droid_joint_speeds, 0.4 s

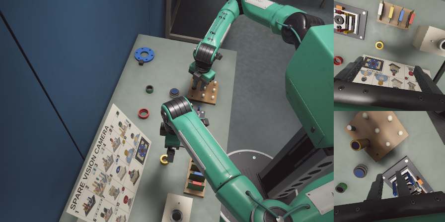R joints 21 71 -41 132 64 -88 16, 382 -344 154, 1 0 -100, -59 81 0, 28. L joints 91 15 -95 89 -89 85 -126, 589 -15 277, 1 0 -100, 34 94 1, 110. Torso joints 802. Base. Camera 724 383 1115, -14 -54 -83, -98 21 3

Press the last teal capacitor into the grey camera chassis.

[-0.39, 0.74, -0.01, -0.14, 0.24, 0.85, -0.36, 0.75, 0.00, 0.00, 0.00, 0.00, 0.00, 0.00, 0.00, 0.00, 0.000, 0.000, 0.000, 0.000]
